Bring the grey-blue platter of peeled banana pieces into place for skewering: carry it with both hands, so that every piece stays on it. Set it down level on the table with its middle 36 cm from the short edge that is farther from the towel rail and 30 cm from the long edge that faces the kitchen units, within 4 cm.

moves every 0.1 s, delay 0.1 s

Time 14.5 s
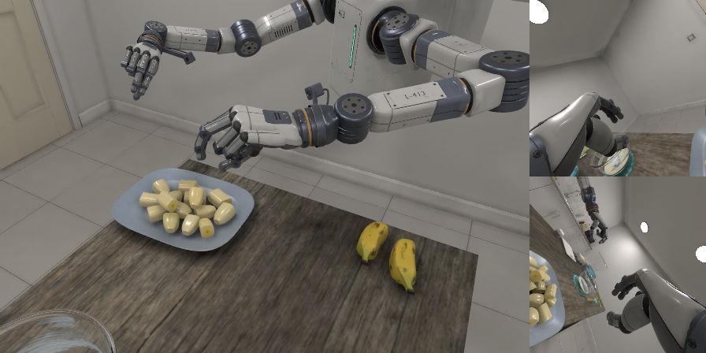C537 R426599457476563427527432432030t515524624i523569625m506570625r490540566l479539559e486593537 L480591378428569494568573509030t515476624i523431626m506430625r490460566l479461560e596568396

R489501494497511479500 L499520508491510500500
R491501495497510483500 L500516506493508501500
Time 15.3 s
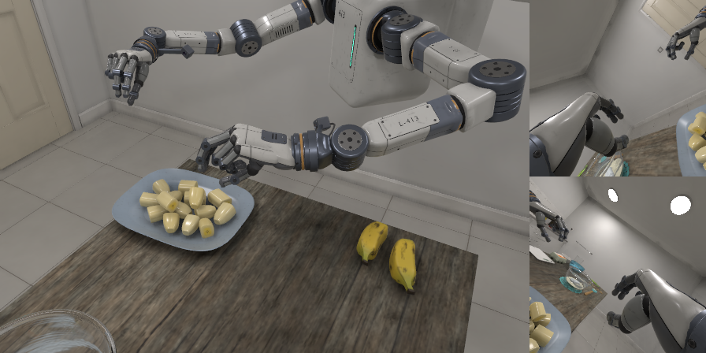C537 R422599454484566427494425434030t515524624i523569625m506570625r490540566l479539559e486593536 L480599381426568496568573490030t515476624i523431626m506430625r490460566l479461560e594570396

R499502500 L500502500
R499507500e500506498 L500507500e500508500
R500513500e500514498 L500513500e501516500
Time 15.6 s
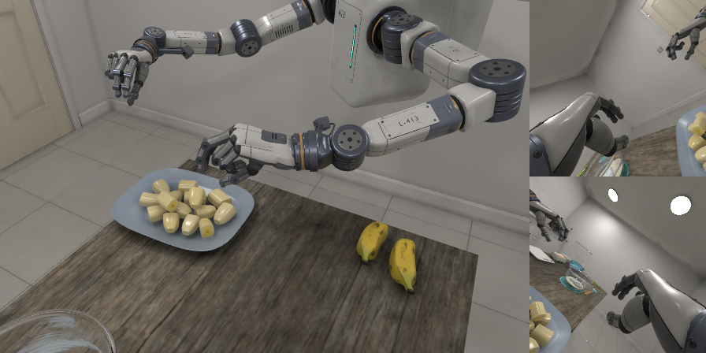C537 R422600455484566427494425434030t515524624i523569625m506570625r490540566l479539559e486594535 L480600381427568496568573490030t515476624i523431626m506430625r490460566l479461560e594571396

R501519500e500520499 L500519500e500520500
R500523500e500520499 L500523500e499519500
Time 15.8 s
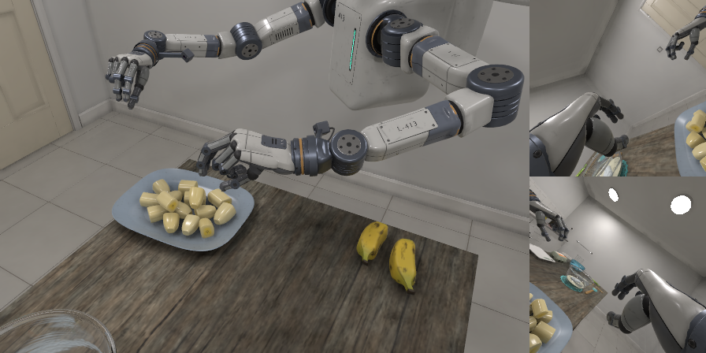C537 R422604455484566427494425434030t515524624i523569625m506570625r490540566l479539559e487598535 L480604381426568496568573490030t515476624i523431626m506430625r490460566l479461560e594575396

R500524500e500520499 L500524500e499520500
R500521500e500520500 L500522500e500520500
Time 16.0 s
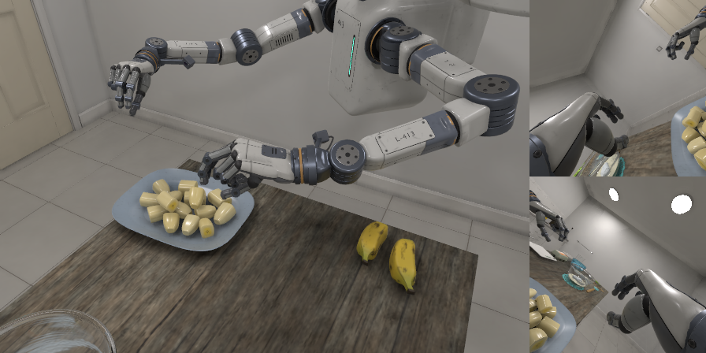C537 R422609455483566427494425434030t515524624i523569625m506570625r490540566l479539559e487603535 L480609381427568496568573490030t515476624i523431626m506430625r490460566l479461560e593580396

R500519500e500520500 L500519500e500519500
R500520500e500520500 L500521500e500520500
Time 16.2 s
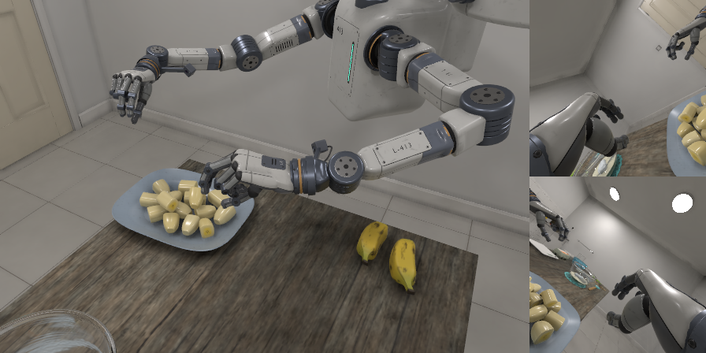C537 R422613454484566427494425434030t515524624i523569625m506570625r490540566l479539559e487607535 L480614381426568496568573490030t515476624i523431626m506430625r490460566l479461560e593584395

R500519500e500519500 L500518500e500520500
R500519500e500519500 L500518500e500519500
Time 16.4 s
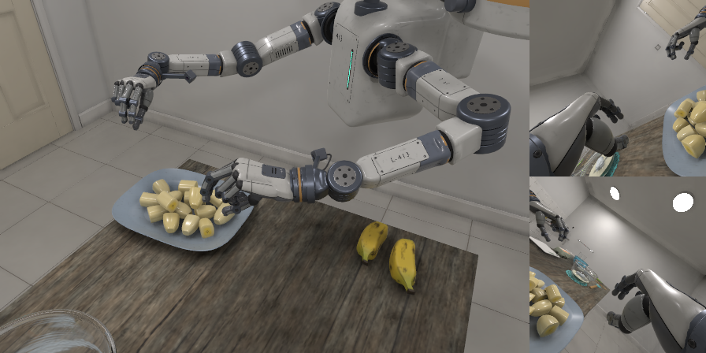C537 R422618454483566427494425434030t515524624i523569625m506570625r490540566l479539559e487612535 L480618381427568496568573490030t515476624i523431626m506430625r490460566l479461560e593588396

R500519500e500519500 L500520500e500519500
R500520500e500519500 L500521500e500520500
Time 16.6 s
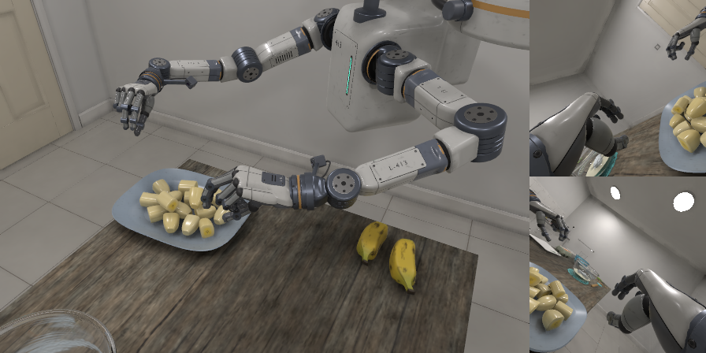C537 R422622455483566427494425434030t515524624i523569625m506570625r490540566l479539559e487616535 L480622381427568496568573490030t515476624i523431626m506430625r490460566l479461560e593592395

R500518500e500518500 L500517500e500519500
R500517500e500518500 L500516500e500517500
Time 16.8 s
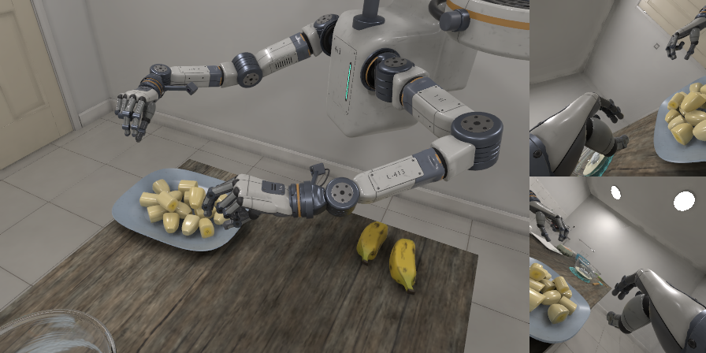C537 R422626455483566427494425434030t515524624i523569625m506570625r490540566l479539559e487620535 L480627381426568496568573490030t515476624i523431626m506430625r490460566l479461560e593597396

R500518500e500518500 L500518500e500518500
R500519500e500519500 L500520500e500519500
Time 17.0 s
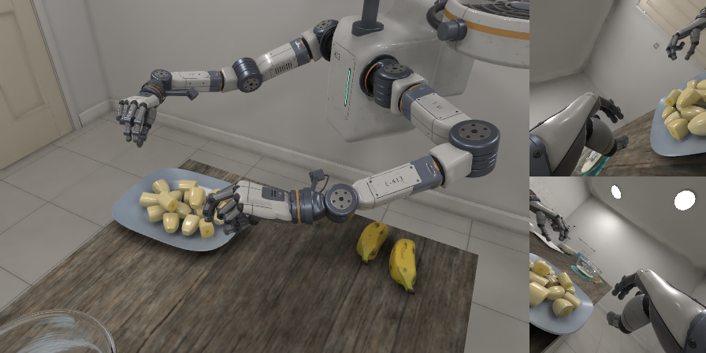C537 R422630455483566427494425434030t515524624i523569625m506570625r490540566l479539559e487624535 L480630381427568496568573490030t515476624i523431626m506430625r490460566l479461560e593601396

R500517500e499518500 L500517500e500518500
R500513500e499517501 L500514500e501518500
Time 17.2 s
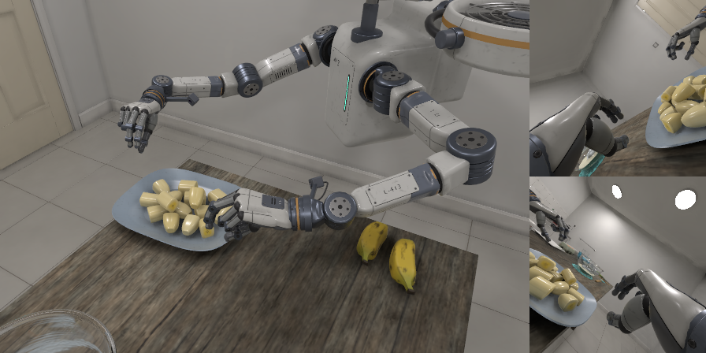C537 R422634455484566427494425434030t515524624i523569625m506570625r490540566l479539559e487628535 L480634381426568496568573490030t515476624i523431626m506430625r490460566l479461560e593605396

R500507500e499512501 L500507500e501513500
hold
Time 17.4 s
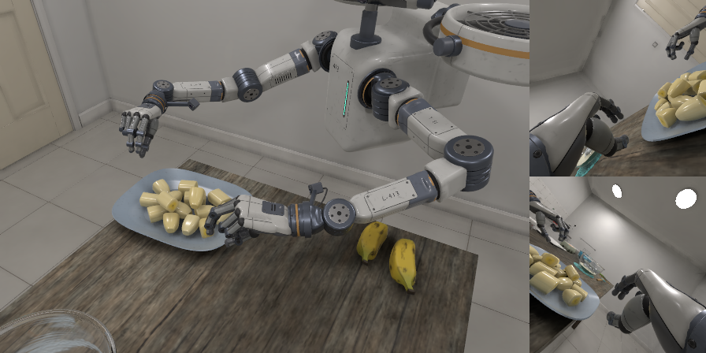C537 R422637454484566427494425434030t515524624i523569625m506570625r490540566l479539559e487631535 L480637381427568496568573490030t515476624i523431626m506430625r490460566l479461560e594608396

hold
hold
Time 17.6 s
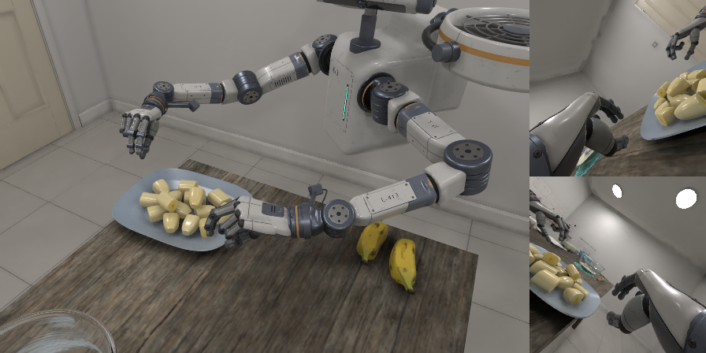C537 R422637454483566427494425434030t515524624i523569625m506570625r490540566l479539559e487631535 L480637381426568496568573490030t515476624i523431626m506430625r490460566l479461560e594608396

hold
hold
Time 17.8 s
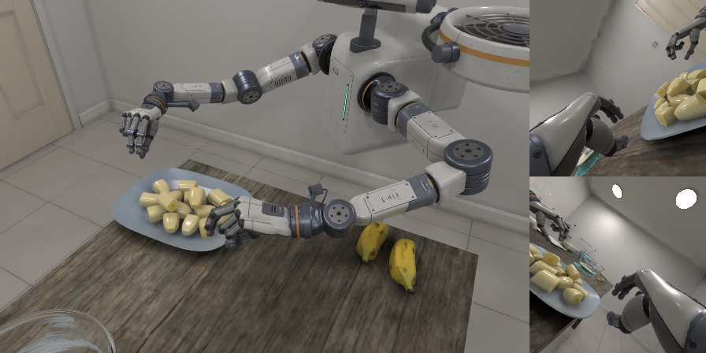C537 R422637455483566427494425434030t515524624i523569625m506570625r490540566l479539559e487631535 L480637381427568496568573490030t515476624i523431626m506430625r490460566l479461560e594608396

R501513496 L499511500
R501525492 L497521500
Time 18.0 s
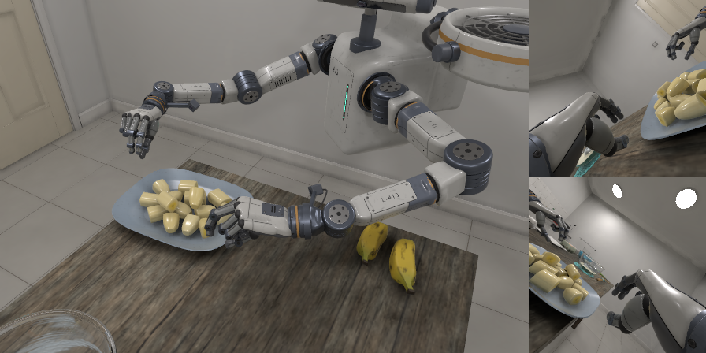C537 R422639454483566427494425434030t515524624i523569625m506570625r490540566l479539559e487631534 L480639381427568496568573490030t515476624i523431626m506430625r490460566l479461560e593608395

R501526492 L496524500
R503519494 L497521501
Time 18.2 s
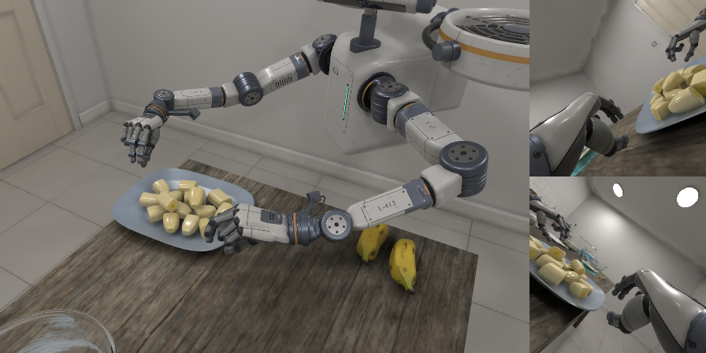C537 R422645452484566427494425434030t515524624i523569625m506570625r490540566l479539559e488632532 L479644381426568496568573490030t515476624i523431626m506430625r490460566l479461560e591609395

R504515495 L496517504
R505512493 L494512506
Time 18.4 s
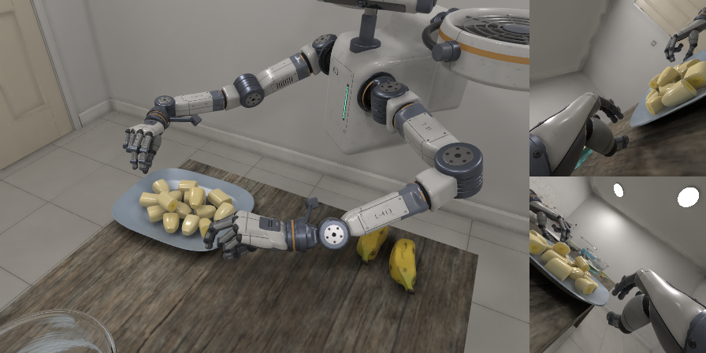C537 R423648451484566427494425434030t515524624i523569625m506570625r490540566l479539559e488633531 L478648382426568496568573490030t515476624i523431626m506430625r490460566l479461560e589610395

R506506492 L493507508
R507502491 L492503509
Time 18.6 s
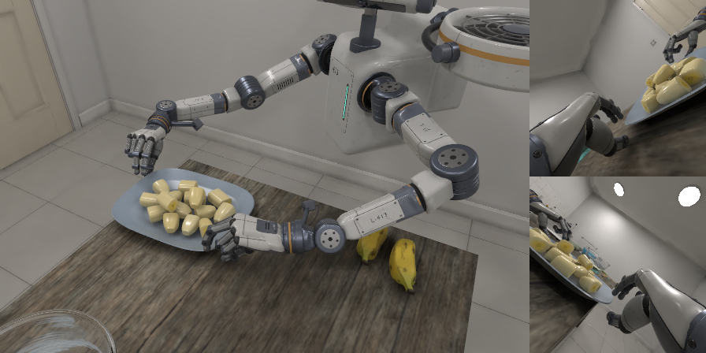C537 R424650449483566427494425434030t515524624i523569625m506570625r490540566l479539559e489634531 L477650384427568496568573490030t515476624i523431626m506430625r490460566l479461560e588610394

R507502490 L491500509
R507502490 L491499509
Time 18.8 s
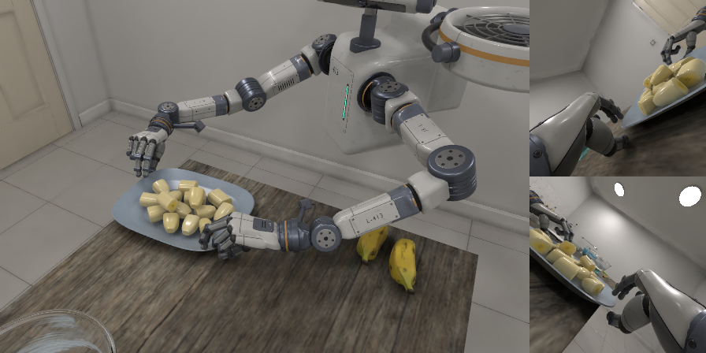C537 R426650447483566427494425434030t515524624i523569625m506570625r490540566l479539559e490635530 L475650386427568496568573490030t515476624i523431626m506430625r490460566l479461560e586610394

R507501492 L493500507
R505501494 L495501505
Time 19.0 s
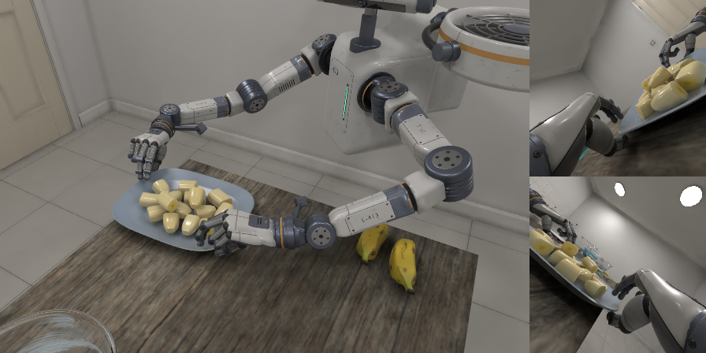C537 R427650445483566427494425434030t515524624i523569625m506570625r490540566l479539559e490637530 L473650387427568496568573490030t515476624i523431626m506430625r490460566l479461560e585611394

L497500503
hold
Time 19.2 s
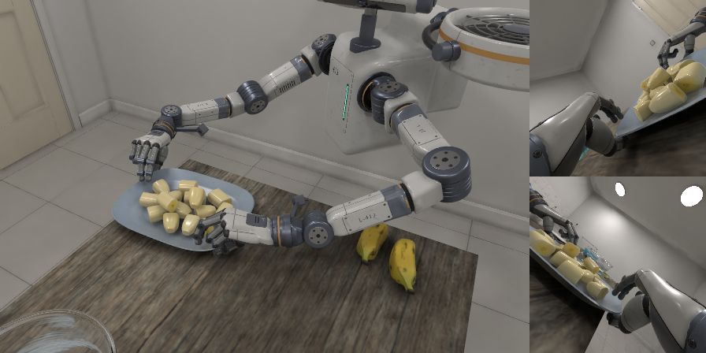C537 R428651444483566427494425434030t515524624i523569625m506570625r490540566l479539559e491637530 L472650388427568496568573490030t515476624i523431626m506430625r490460566l479461560e585611394

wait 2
Rt500510500i500495500m500495500 Lt500495500i500506500m500505500
hold
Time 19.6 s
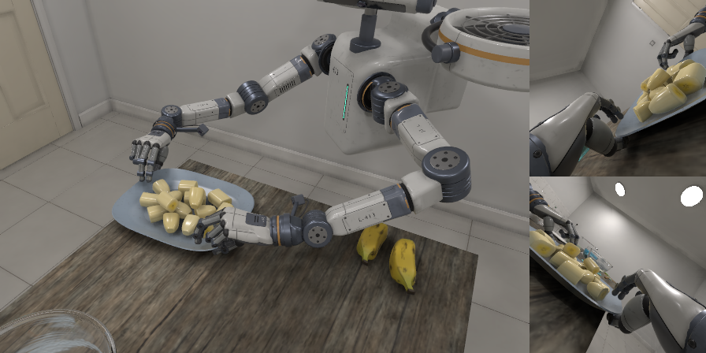C537 R428651444483566427494425434030t515524624i523569625m506569625r490540566l479539559e491637530 L472650388427568496568573490030t515476624i523431626m506430625r490460566l479461560e585611394

Rt500504500i500495500m500495500 Lt500495500i500506500m500505500
Rt500498500i500495500m500495500 Lt500496500i500505500m500505500
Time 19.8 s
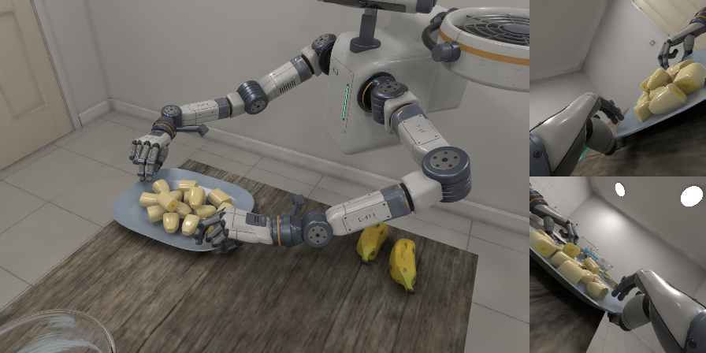C537 R428651444483566427494425434020t515530625i523565625m506565625r490540566l479539559e491637530 L472650388427568496568573490021t515472624i523436626m506435625r490460566l479461560e585611394

Rt500503499i500499499m500499499 Lt500496500m500505500
Rt501514496i499495498m500495497r500500498l500500499 Lt500497499i500502499m500502499
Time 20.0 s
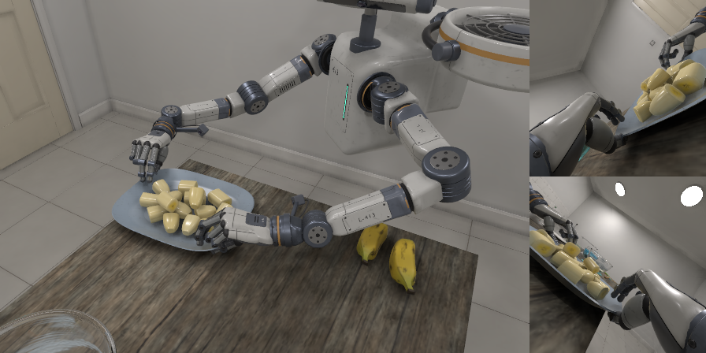C537 R428651444483566427494425434019t515528624i523562626m506563626r490540566l479539559e491637530 L472650388427568496568573490017t515470625i524439626m506437626r490460566l479461560e585611394

Rt503525491i499491496m500491495r500500497l500500497 L500500500t501489497i499505498m500504498r500500497l500500498
Rt504531487i498487496m500488495r500500497 Lt502482493i499508496m499506496l501500497
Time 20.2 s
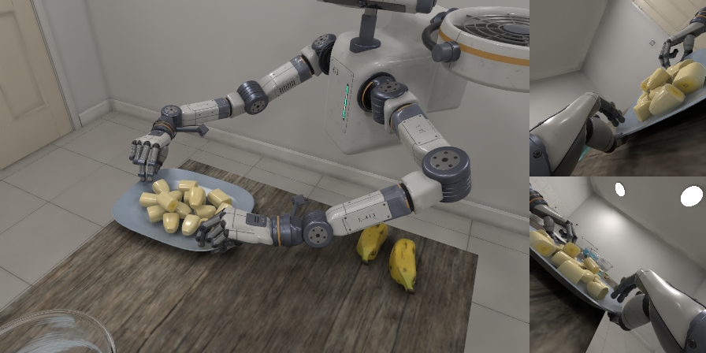C537 R428651444483566427494425434013t515533624i523560624m506560623r490540565l479539559e491637530 L472650388427568496568573490015t515469624i523440625m506439625r490460566l479461560e585611394

Rr500500497l501500497 Lt502482493r500500497
Rm499489495r500500497 Lt502482493i499505498m499507496r500500497l501499497
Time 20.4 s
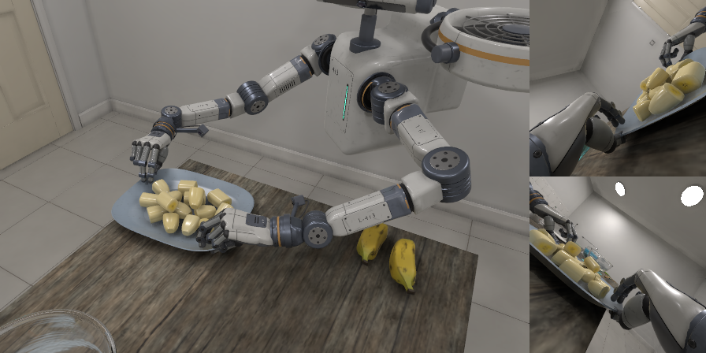C537 R428651445483566427494425434005t514536623i522551621m507560623r490540563l479539557e491637530 L472650388427568496568573490008t515466623i523446623m506440624r490460564l479461558e585611394

R501496499t504524490m498488495r500500497l501501498 L500496501t503481493i499503499m500509496r500500497
R501493499t504521492i500499500m499489496r500500497l500501498 L500492501t503479492i499503499m500510496r500500497l500500498
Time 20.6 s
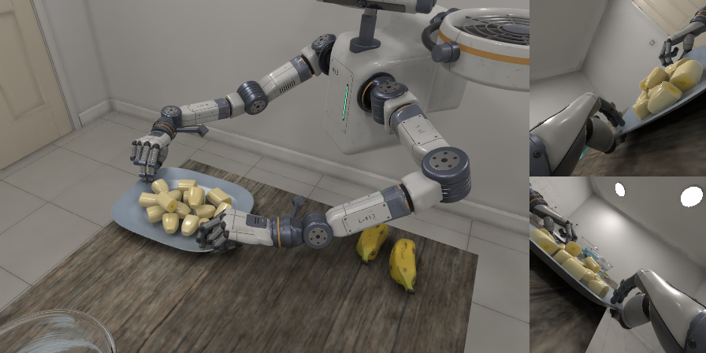C537 R428651444483566426494425434004t514537623i522551621m507560624r490540561l479539555e491637530 L472650388427568496568573490006t514465623i522448622m506440624r490460562l479460556e585611394

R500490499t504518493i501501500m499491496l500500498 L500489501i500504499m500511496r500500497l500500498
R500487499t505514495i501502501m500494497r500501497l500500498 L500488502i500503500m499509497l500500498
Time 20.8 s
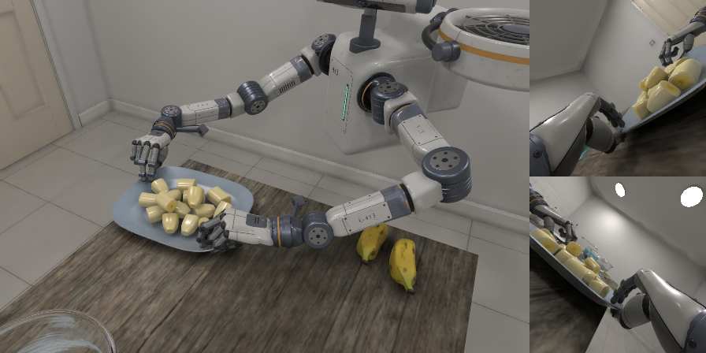C537 R428650444484566427494425434003t513537623i522551622m506559624r490540560l479540554e491637530 L472649388427568496568573490004t514465623i522450621m506442623r490460560l479460555e585611394

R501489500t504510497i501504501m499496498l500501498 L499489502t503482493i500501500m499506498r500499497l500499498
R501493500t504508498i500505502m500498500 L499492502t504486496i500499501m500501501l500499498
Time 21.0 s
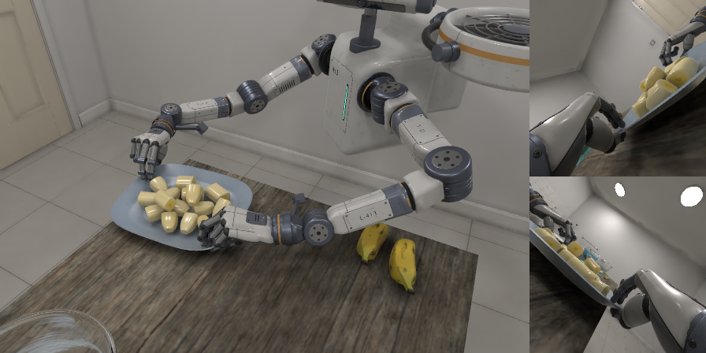C537 R428648444483566427494425434004t513536623i522552622m506558623r490540558l479540553e490637530 L472647388427568496568573490002t513465623i522450622m506445622r490460559l479460553e586610394

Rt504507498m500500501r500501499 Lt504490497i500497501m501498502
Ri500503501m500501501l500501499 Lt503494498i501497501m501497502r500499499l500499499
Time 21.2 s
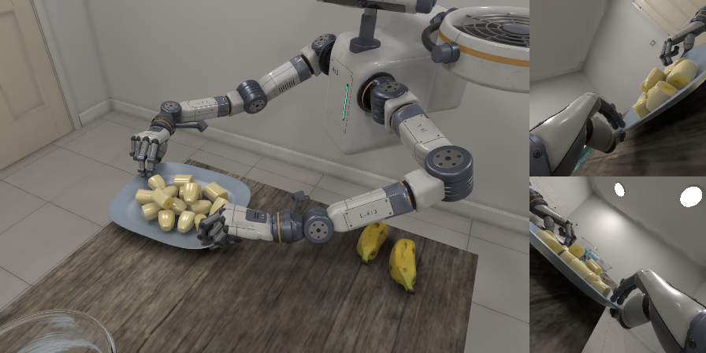C537 R428648445484566427494425434007t514535624i523556623m506557623r490541557l479541552e490637531 L472647388427568496568573490003t514465623i522449622m506444623r490459557l478459552e586610394

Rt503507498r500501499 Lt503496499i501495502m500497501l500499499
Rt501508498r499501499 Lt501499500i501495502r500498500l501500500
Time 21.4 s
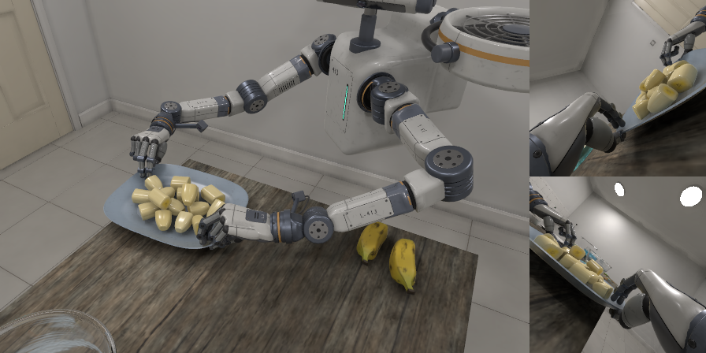C537 R428648445484566427494425434008t515535623i523557624m506558624r490541557l478541551e490637530 L472647388427568496568573490006t514466623i523447623m506443624r490459557l478459552e586610394

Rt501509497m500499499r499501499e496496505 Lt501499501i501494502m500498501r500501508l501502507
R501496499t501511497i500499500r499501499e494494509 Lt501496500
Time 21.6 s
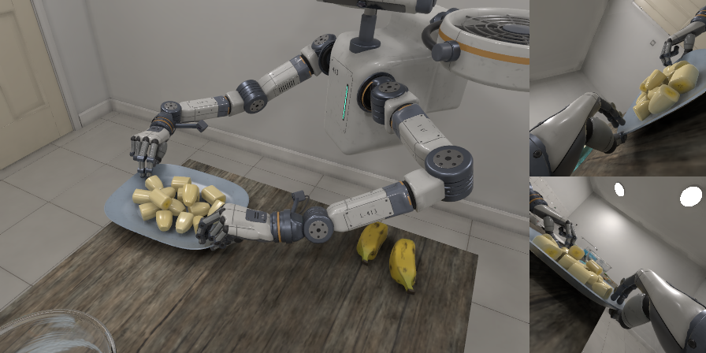C537 R428648444484566427494425434009t514534624i523558624m506558624r490542556l478542551e490636531 L472647388427568496568573490014t514471625i523444625m506441624r490458557l479459552e586610394

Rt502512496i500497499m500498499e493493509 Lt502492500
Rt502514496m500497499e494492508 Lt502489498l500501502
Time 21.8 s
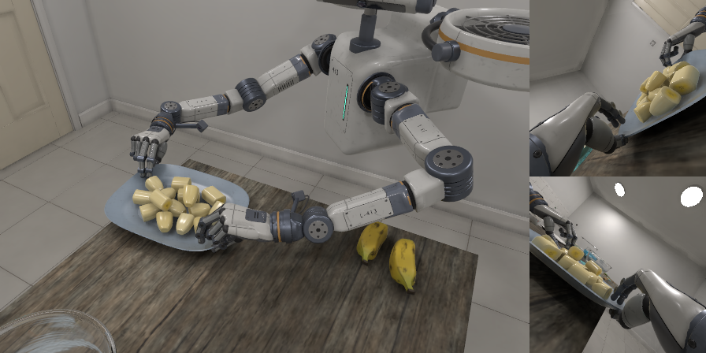C537 R428648444484566427494425434008t514535624i523557624m506558623r490542556l478542551e488635533 L472647388427568496568573490019t514475626i524441625m506440625r490460564l479461558e586610394

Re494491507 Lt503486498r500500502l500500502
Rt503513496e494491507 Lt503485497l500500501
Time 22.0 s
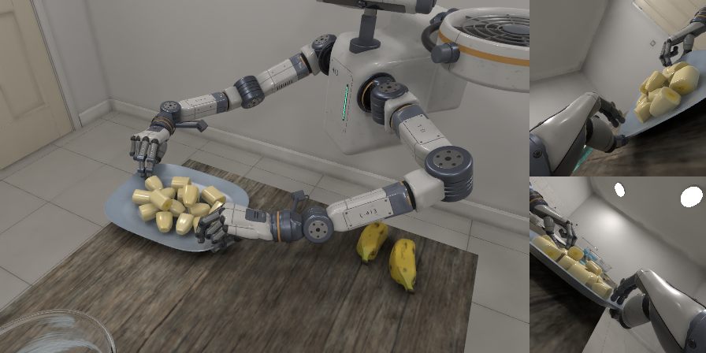C537 R428647444484566427494425434006t514535623i523555623m506557623r489543556l478542551e487633535 L472646388427568496568573490019t513474626i524441625m506440625r490460565l479461559e586610394

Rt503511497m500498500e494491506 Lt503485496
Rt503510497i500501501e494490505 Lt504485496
